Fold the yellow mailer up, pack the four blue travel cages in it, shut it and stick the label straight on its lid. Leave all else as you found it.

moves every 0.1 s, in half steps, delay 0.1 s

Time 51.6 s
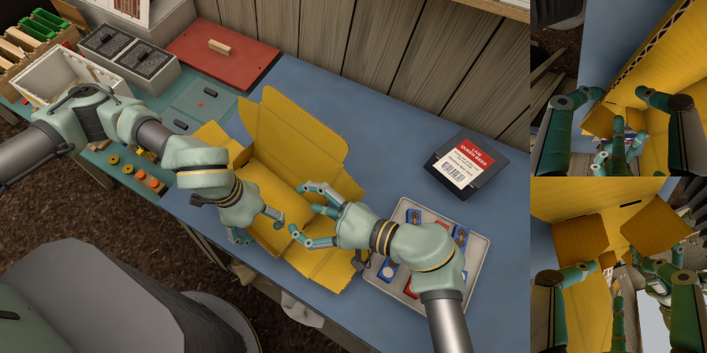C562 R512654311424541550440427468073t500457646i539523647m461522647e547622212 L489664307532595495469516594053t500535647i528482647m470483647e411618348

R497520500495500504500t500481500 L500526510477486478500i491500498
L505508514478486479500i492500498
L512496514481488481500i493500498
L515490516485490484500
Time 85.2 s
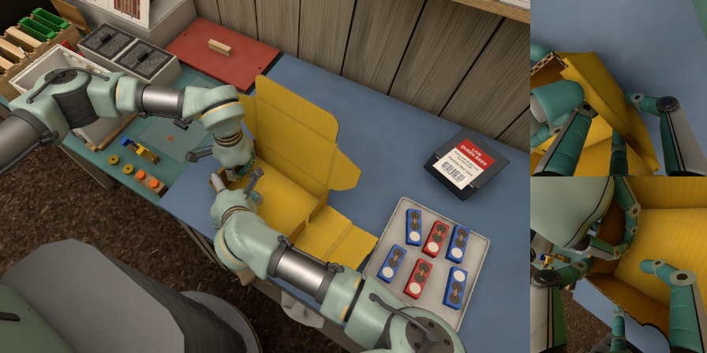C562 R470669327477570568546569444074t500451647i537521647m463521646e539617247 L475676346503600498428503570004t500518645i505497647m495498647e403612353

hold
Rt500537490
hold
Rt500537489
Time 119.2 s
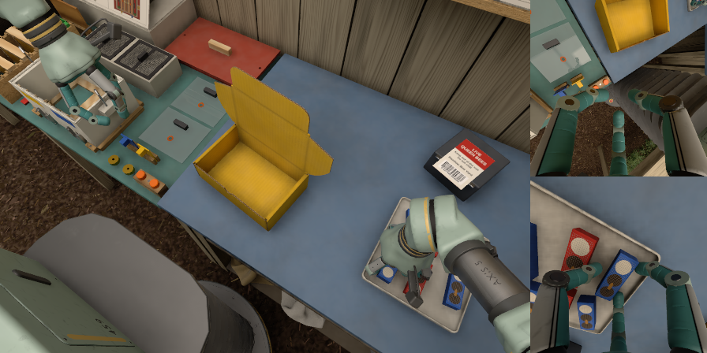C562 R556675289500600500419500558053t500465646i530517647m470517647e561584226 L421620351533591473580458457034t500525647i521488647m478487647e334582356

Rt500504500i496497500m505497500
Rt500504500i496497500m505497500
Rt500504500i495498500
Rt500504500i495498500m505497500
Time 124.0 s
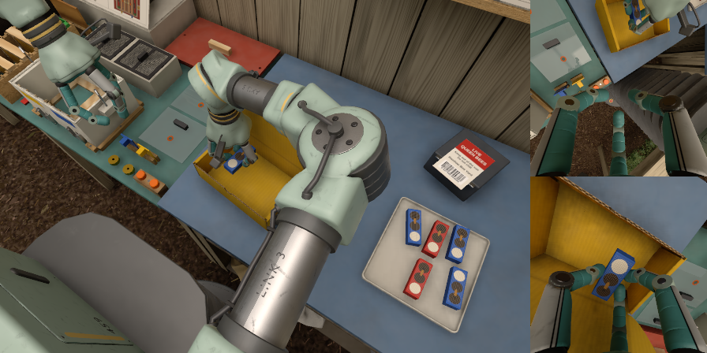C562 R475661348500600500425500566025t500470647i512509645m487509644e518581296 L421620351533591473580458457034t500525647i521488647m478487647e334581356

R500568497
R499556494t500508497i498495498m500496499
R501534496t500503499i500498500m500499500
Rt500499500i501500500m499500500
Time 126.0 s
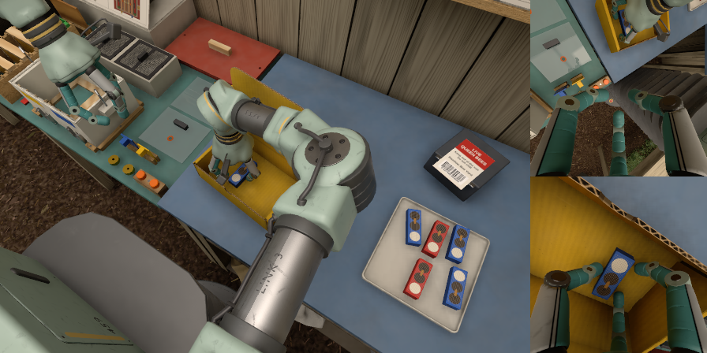C562 R475675348500600500424500565053t500466647i530517646m470517647e516591297 L421620351533591473580458457034t500525647i521488647m478487647e334581356

R511390478
R522380459
R541390434
R560408412
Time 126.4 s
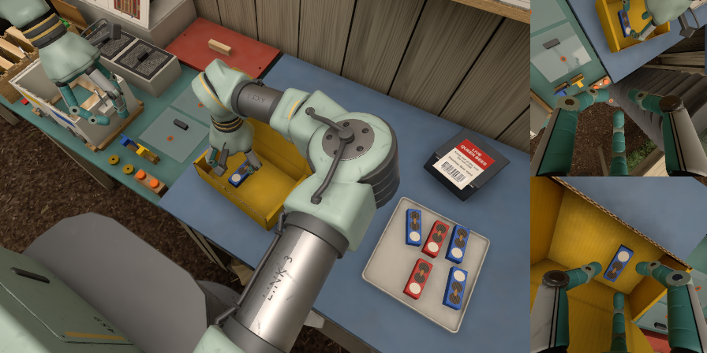C562 R477659344500600500424500565057t500464647i531518646m469518647e520581294 L421621351533591473580458457034t500525647i521488647m478487647e334581356

R577434395500498500500
R586454390500494500500
R595470388500488500500e586470394
R600482392498484499500e579476389
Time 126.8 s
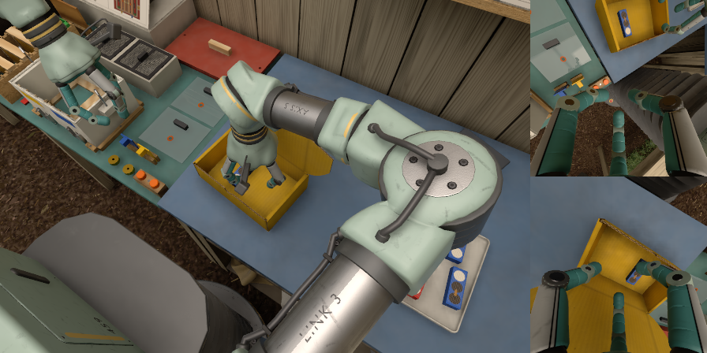C562 R490647327500600501423500563057t500464647i531518646m469518647e535571280 L421620351533591473580458457034t500525647i521488647m478487647e334581356

R608488398498480499500e574484383
R613496404497478500500e566490380
R620500412499478502500
R624504420500478500500
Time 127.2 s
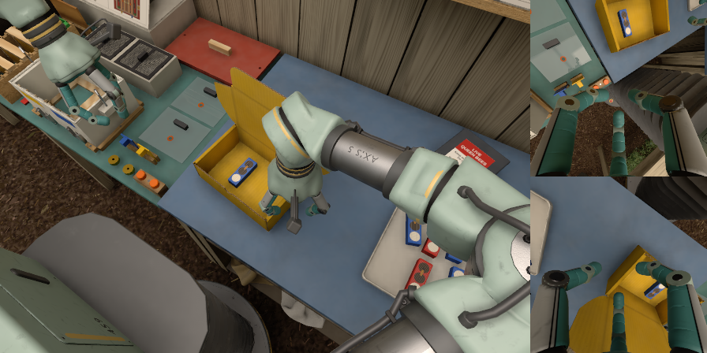C562 R508646310500600500416500554057t500464647i531518646m469518647e549567259 L421620351533591473580458457034t500525647i521488647m478487647e334581356

R630508432500480500500
R635512445498480499500
R639516463498480499500
R640518479498478499500
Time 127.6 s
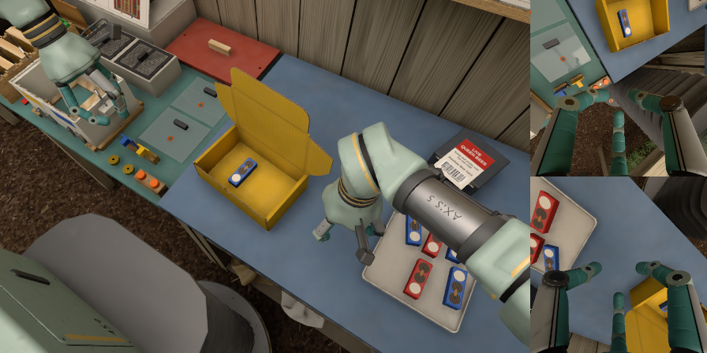C562 R531648300499600500410499543057t500464647i531518646m469518647e557568239 L421620351533591473580458457034t500525647i521488647m478487647e334581356

R642522500501478498500
R637528519501478498500
R629534541501478498500e497524545
R614538554500478497500e491526570
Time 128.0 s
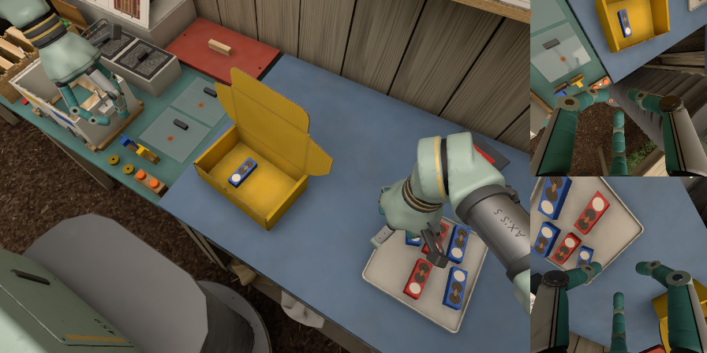C562 R555652300499600500405499532057t500464647i531518646m469518647e559572232 L421620351533591473580458457034t500525647i521488647m478487647e334581356

R590544556500482497500
R564546552501488498500
R535536533501494498500
hold
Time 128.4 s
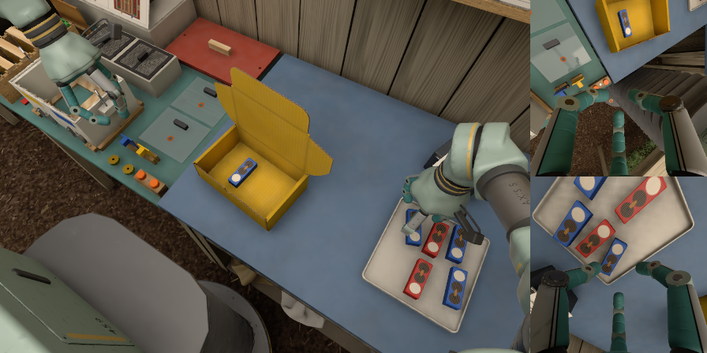C562 R570660310500600500403500522057t500464647i531518646m469518647e557577243 L422621351533591473580458457034t500525647i521488647m478487647e334581356

R502502501501498498500
hold
hold
R501518498m501499500
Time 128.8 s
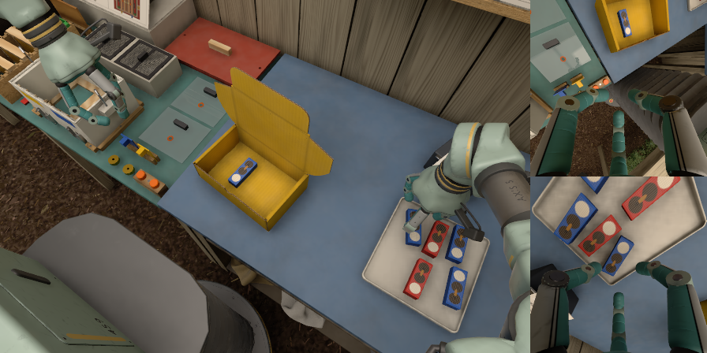C562 R571661311500600500402500521057t500464647i531518646m469518647e557579245 L421620351533591473580458457034t500525647i521488647m478487647e334581356

R506538499t500504499i495497499m505497499
R506556499t500502500i498499500m502499500
R504556498t500504499i496498499m504498499
R502552497500498500500t500500501i501500500m499500500
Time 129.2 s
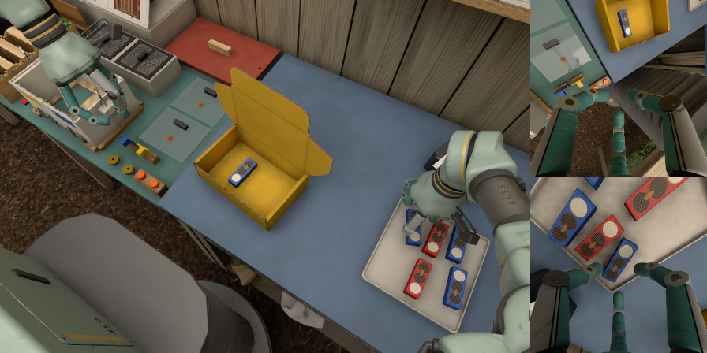C562 R572668311500600500402500521051t500466646i529517646m471517646e557582246 L421620351533591473580458457034t500525647i521488647m478487647e334581356

R501542496
R500524497
R498510499
Ri500500501
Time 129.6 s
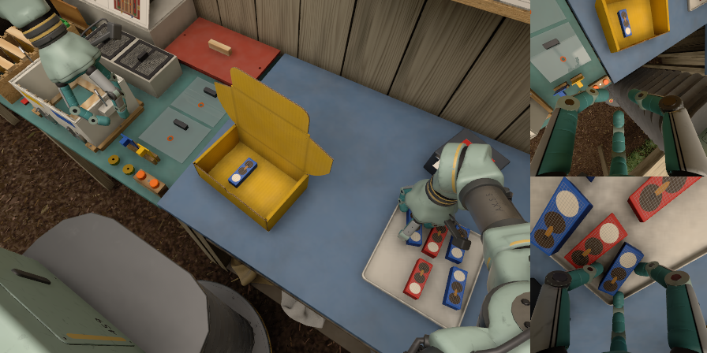C562 R572675311500600500402500520052t500466647i529517646m471517646e557587248 L421620351533591473580458457034t500525647i521488647m478487647e334581356

Rt500505500i497499501m503498501
Rt500506499i496498500m504498500
Rt500506499i495498500m504498500
Rt500506500i495497500m505497500
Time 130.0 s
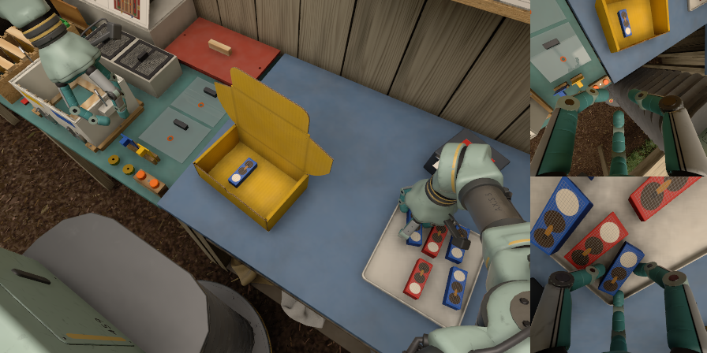C562 R572675311500600500402500520045t500471647i527516647m473515647e556587248 L421620351533591473580458457034t500525647i521488647m478487647e334581356

Rm505498500
Rt500499500i496497500m502499500
Ri495497500m499500500
Ri495496499
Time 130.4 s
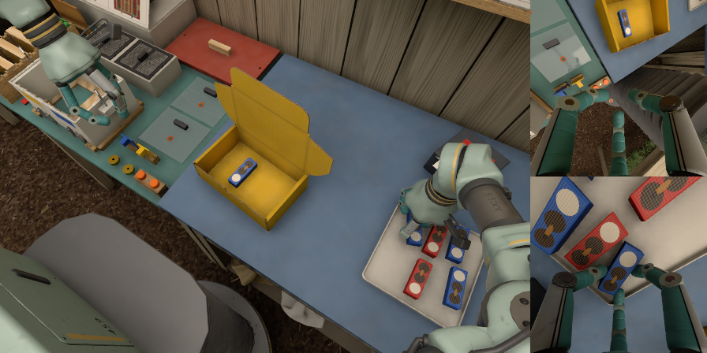C562 R572675311500600500402500520039t500472647i523514647m477514647e556587248 L421620351533591473580458457034t500525647i521488647m478487647e334581356

Rt500503499i499498499m502498499
Rt500508498i496497498m507496498
Rt500511497i493495497m512493496
Rt500511497i491494496m511493496
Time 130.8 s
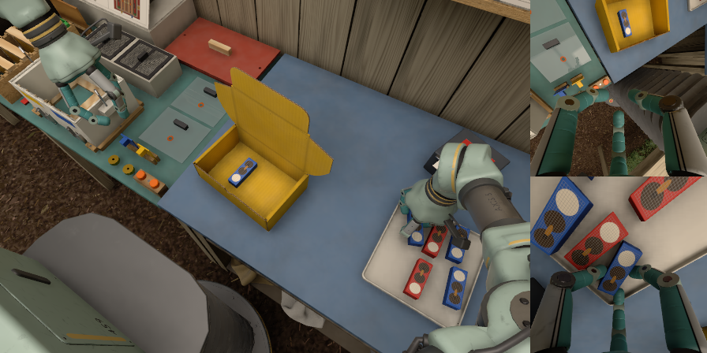C562 R572675311500600500402500520036t500473647i520513646m478514646e556587248 L421620351533591473580458457034t500525647i521488647m478487647e334581356

Rt500511496i491492495m508493496
Ri494492496m503493497
Rt500510497i497492498m501493499
Ri500492499m500493499
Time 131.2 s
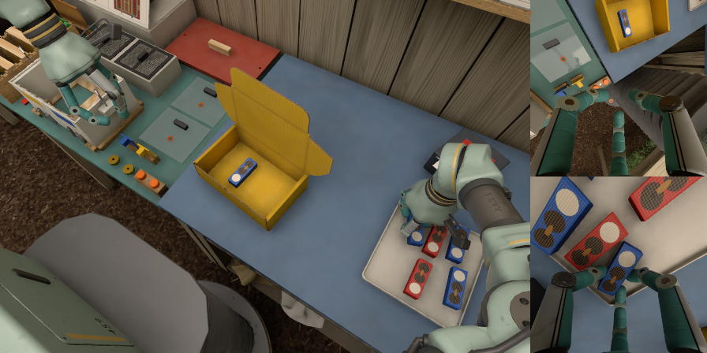C562 R572675311500600500402500520028t500473647i515512644m484512644e556587248 L421620351533591473580458457034t500525647i521488647m478487647e334581356

hold
Rt500511496m500492498
R500496497
R500484497i501492499m499492499
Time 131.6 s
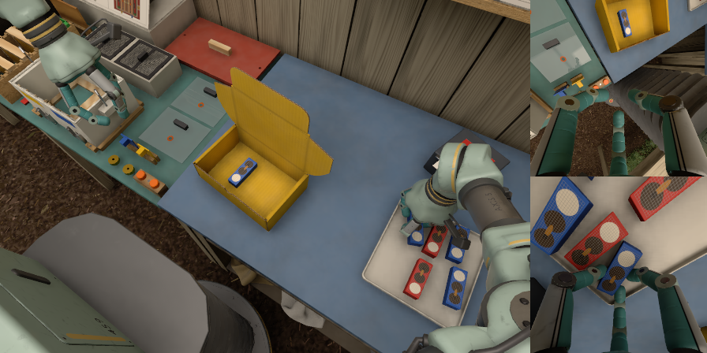C562 R572675311500600500402500520029t500472647i515511645m484512645e556587248 L421620351533591473580458457034t500525647i521488647m478487647e334581356

R498470496
R495458494t500511496i495495497m505495497
R487456488
R465462474500502500500
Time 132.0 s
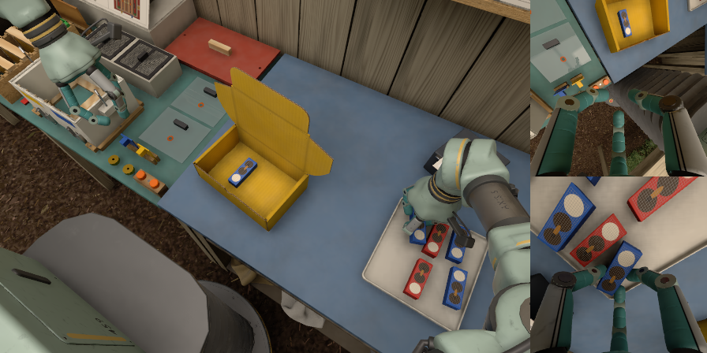C562 R572671311500600500402500520028t500472647i515512645m484512644e557585247 L421620351533591473580458457034t500525647i521488647m478487647e334581356

R441468462500504500500
R412468455500510500500
R391458459500518500500
R375450475500524500500
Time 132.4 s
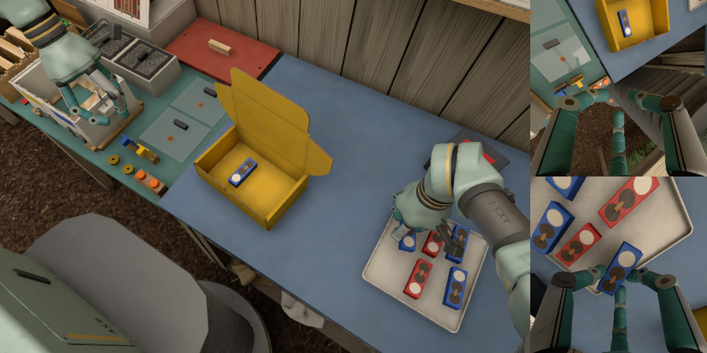C562 R562665305500600500403500524028t500473647i514512644m485512644e558580240 L421620351533591473580458457034t500525647i521488647m478487647e334581356

R366444493500526500500e493462510
R363448513499528502500e485464541
R363450528499528502500
R363458541499528502500
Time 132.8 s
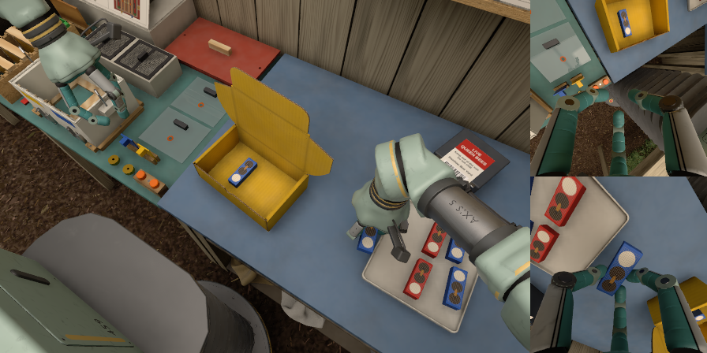C562 R540657304501600500408501538028t500473647i514512644m485512644e558574239 L421620351533591473580458457034t500525647i521488647m478487647e334581356

R366464550499526502500
R369472560500526500500
R370480568502526501500
R374490576502528501500
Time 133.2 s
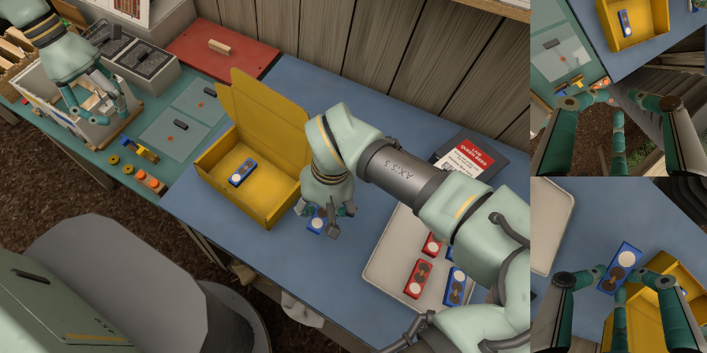C562 R517651313501600500415501552028t500473647i514512644m485512644e552570253 L421620351533591473580458457034t500525647i521488647m478487647e334581356

R379498583502526501500e431512618
R387510586499520502500e422516616
R396520587502512501500
R416530580502506501500
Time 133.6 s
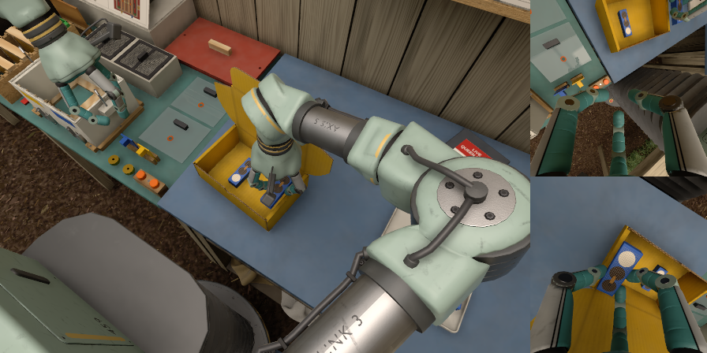C562 R496651327500600499423501564028t500473647i514512644m485512644e541571273 L421620351533591473580458457034t500525647i521488647m478487647e334581356

R437534568
R465524544
hold
R498502503
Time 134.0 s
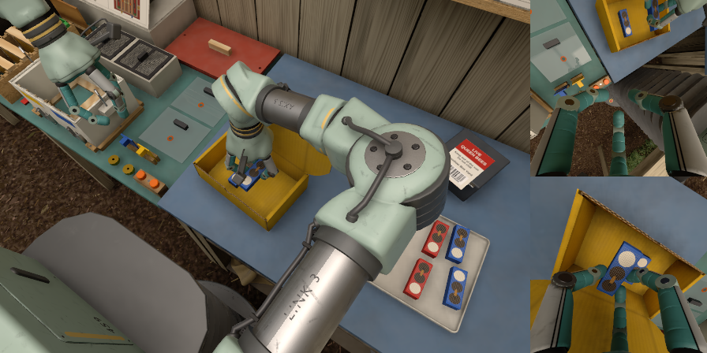C562 R485657338500600500424500565028t500473647i514512644m485512644e529576286 L421621351533591473580458457034t500525647i521488647m478487647e334581356

hold
R501498496
R501502496
R501524498
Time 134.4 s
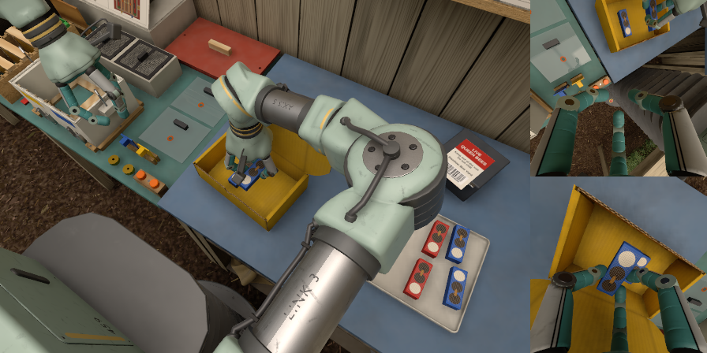C562 R485657338500600500424500565028t500473647i514512644m485512644e529577287 L421620351533591473580458457034t500525647i521488647m478487647e334581356

R501550498
R502572497
R502578497500502500500
R502570497
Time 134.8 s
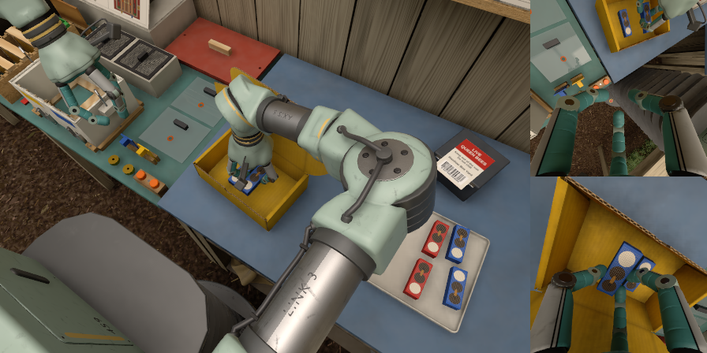C562 R486666338500600500424500565028t500473647i514512644m485512644e529582288 L421621351533591473580458457034t500525647i521488647m478487647e334581356

R500556497t500508497i497495498m503496498
R500534497t500503499i499498499m501499499
Rt500499500i501500500m499500500
Rt500498500i502501500m498501500
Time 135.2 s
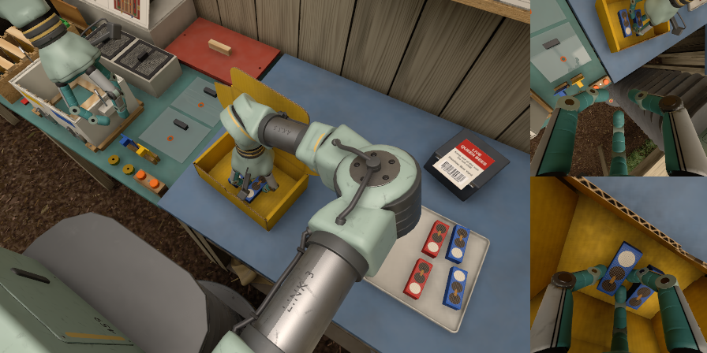C562 R486675338500600500425500566028t500472647i514512644m485512644e528589289 L421621351533591473580458457034t500525647i521488647m478487647e334581356

Rt500497500i503502500m497501500
Rt500496500i504502500m496502500
Rt500493500i511504502m490504502
Rt500496500i511504502m489504502
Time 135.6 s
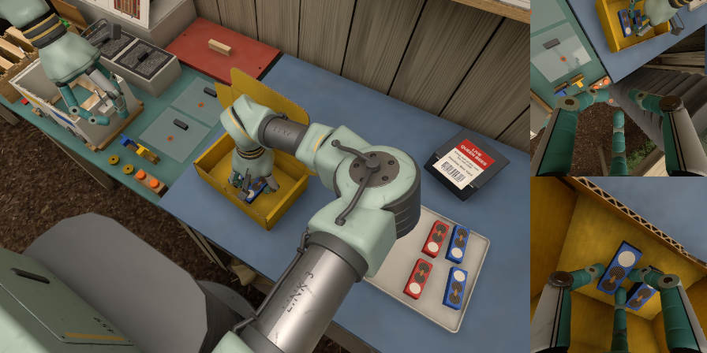C562 R486675338500600500425500566036t500468647i518514644m482514644e528590288 L421620351533591473580458457034t500525647i521488647m478487647e334581356

Rt500499500i510503502
Rm494501501
hold
Ri502500500
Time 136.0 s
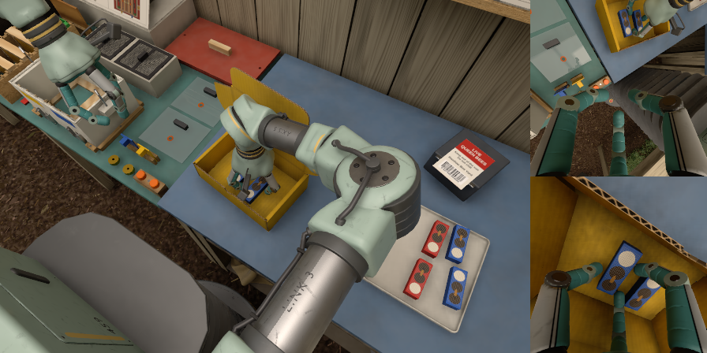C562 R486675338500600500425500566052t500465647i529517647m471517646e528590288 L421620351533591473580458457034t500525647i521488647m478487647e334581356

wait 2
R501464496t500498499i502501500m498501500
R503430492
R508392479
R518382459
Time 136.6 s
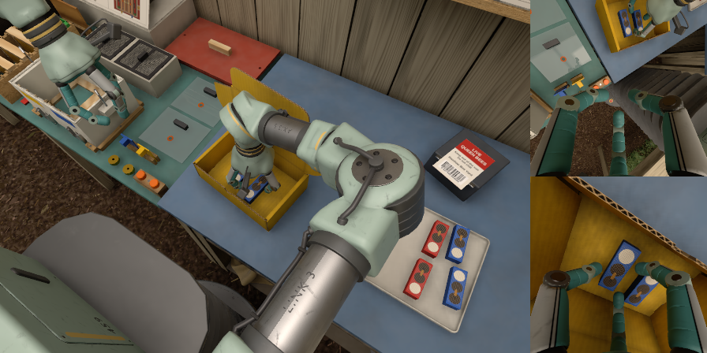C562 R486671338500600500425500566055t500464646i531518647m470518646e529587288 L421621351533591473580458457034t500525647i521488647m478487647e334581356

R534390431
R548410408e561430421
R561436391e566444407
R569454382
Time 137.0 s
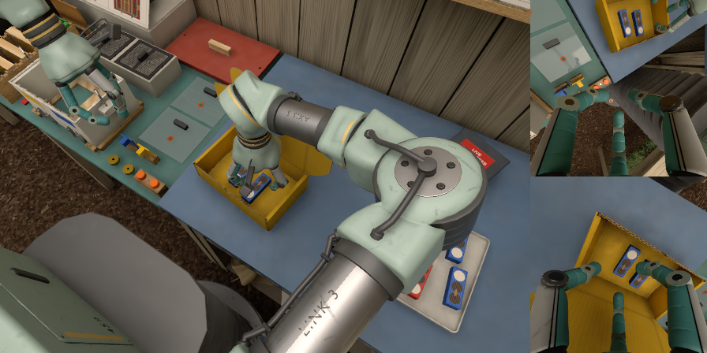C562 R490653329500600500425500566057t500464646i531518647m469518646e536574279 L421620351533591473580458457034t500525647i521488647m478487647e334581356

R576470380497496500500
R582478382498492499500
R588486384498490499500
R593492387500490500500
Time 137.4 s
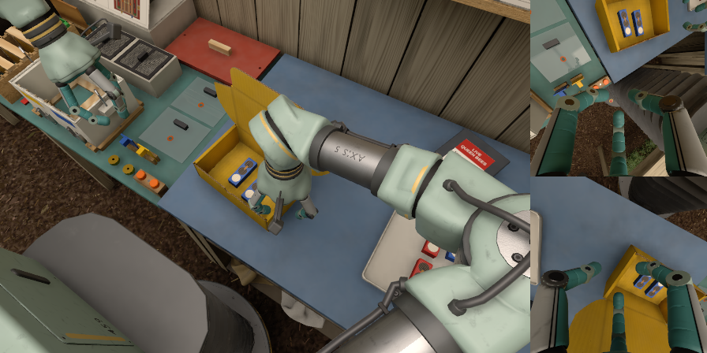C562 R503647309500600500423500564057t500464646i531518647m469518646e549568259 L421620351533591473580458457034t500525647i521488647m478487647e334581356

R598498391500490500500
R603502397500488500500
R608504404498488499500e525508359
R613506412498490499500e513512371
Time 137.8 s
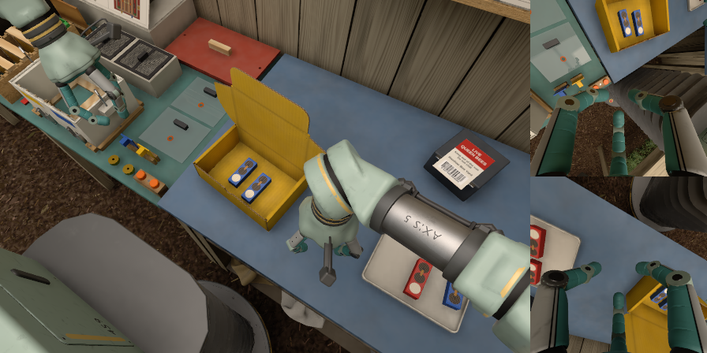C562 R520646291500600501419500559057t500463646i531518647m469518646e558568234 L421620351533591473580458457034t500525647i521488647m478487647e334581356

R618508421498490499500e506518380
R622512429498490499500e501524394
R628516441500490500500e499536407
R632518453500490500500e498534436
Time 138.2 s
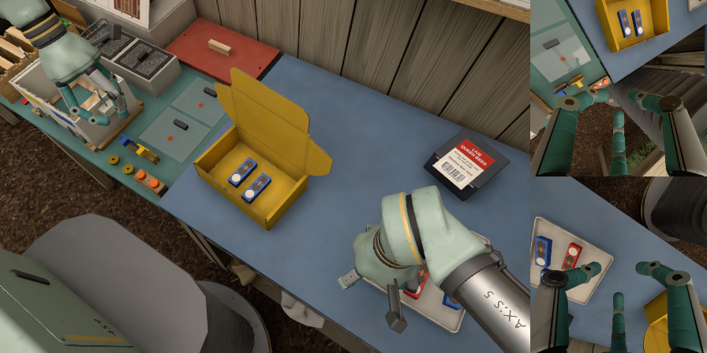C562 R540648277500600500416500554057t500463646i531518647m469518646e560571212 L421620351533591473580458457034t500525647i521488647m478487647e334581356

R635522468500490500500
R636526484498488499500
R632532503500488497500
R623538519500488497500
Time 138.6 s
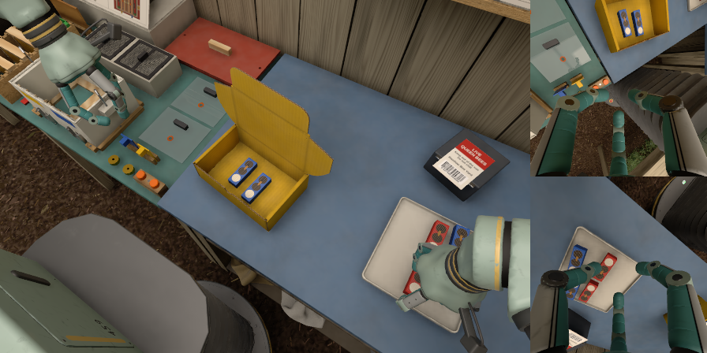C562 R563652271499600500413499549057t500463646i531518647m469518646e559576202 L422620351533591473580458457034t500525647i521488647m478487647e334581356

R601544528
R576546529501494498500
R542534521
hold
